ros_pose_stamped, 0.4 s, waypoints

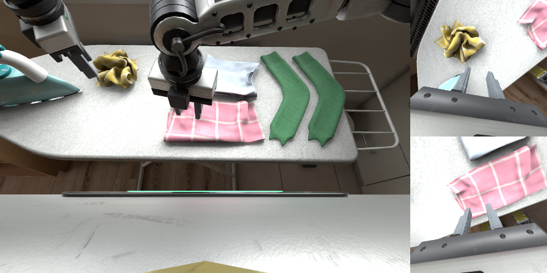R 329 37 951, 0 0 -100, -22 -97 0, 34. L 416 256 1002, 7 0 -100, -90 -44 -6, 37. Base. Head 0 66. Camera 100 0 1325, 41 0 -91, 0 -100 0
right_pose: {position: {x: 0.3292, y: 0.0369, z: 0.9510}, orientation: {x: 0.994, y: -0.113, z: 0.000, w: 0.001}}
right_gripper: {position: 0.0337}
left_pose: {position: {x: 0.4156, y: 0.2556, z: 1.0017}, orientation: {x: -0.847, y: 0.531, z: -0.028, w: 0.016}}
left_gripper: {position: 0.0370}
base: {forward: 0.0000, left: 0.0000, turn_left: 0.000}
head: {pan: 0.000, tilt: 1.150}

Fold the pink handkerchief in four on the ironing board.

right_pose: {position: {x: 0.3287, y: 0.0816, z: 0.9203}, orientation: {x: 1.000, y: -0.006, z: -0.002, w: 0.002}}
left_pose: {position: {x: 0.4400, y: 0.2782, z: 1.0025}, orientation: {x: -0.898, y: 0.431, z: -0.075, w: 0.035}}
